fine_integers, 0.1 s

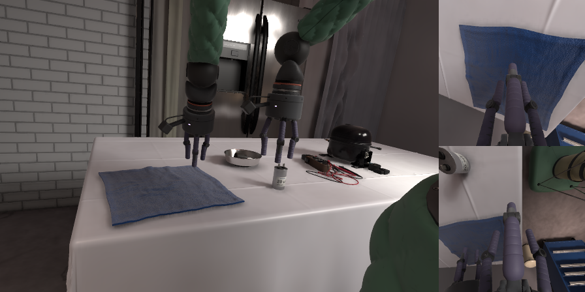R 480 69 144, 0 0 -100, -88 -47 0, 62. L 646 224 92, 27 -8 -96, -74 -65 -16, 36. Camera -34 449 295, 89 -39 -22, -38 -92 9
48002,6923,14397,26892,-16182,-38,6199,64621,22438,9182,-27827,12857,-4394,3597

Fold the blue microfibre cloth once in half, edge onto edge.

49549,10044,11737,25815,-17933,54,4706,59896,28185,8490,-26679,15377,-2865,3602
